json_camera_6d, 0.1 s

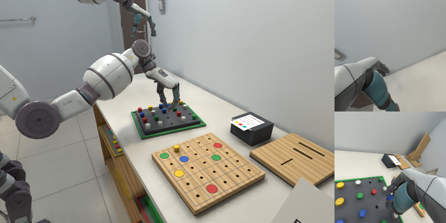R 5 -32 934, 3 88 47, 88 20 -43, 9, tips 22 43 153, 34 73 155, 9 72 154. L -135 -441 1212, 3 88 47, -77 31 -55, 119, tips 22 14 152, 30 -130 154, 6 -130 154. Camera 512, -3 -88 -47
{"right": {"position": [0.005, -0.032, 0.934], "rotation": [0.473, -0.431, 0.768, 0.880, 0.199, -0.431], "gripper": 0.009, "thumb": [0.022, 0.043, 0.153], "index": [0.034, 0.073, 0.155], "middle": [0.009, 0.072, 0.154]}, "left": {"position": [-0.135, -0.441, 1.212], "rotation": [0.635, 0.344, -0.691, -0.772, 0.315, -0.553], "gripper": 0.119, "thumb": [0.022, 0.014, 0.152], "index": [0.030, -0.130, 0.154], "middle": [0.006, -0.130, 0.154]}}

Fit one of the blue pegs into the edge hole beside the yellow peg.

{"right": {"position": [0.020, -0.018, 0.887], "rotation": [0.511, -0.420, 0.750, 0.859, 0.225, -0.459], "gripper": 0.000, "thumb": [0.022, 0.053, 0.150], "index": [0.032, 0.066, 0.153], "middle": [0.008, 0.068, 0.152]}, "left": {"position": [-0.135, -0.441, 1.212], "rotation": [0.635, 0.345, -0.691, -0.772, 0.315, -0.553], "gripper": 0.119, "thumb": [0.022, 0.014, 0.152], "index": [0.030, -0.130, 0.154], "middle": [0.006, -0.130, 0.154]}}
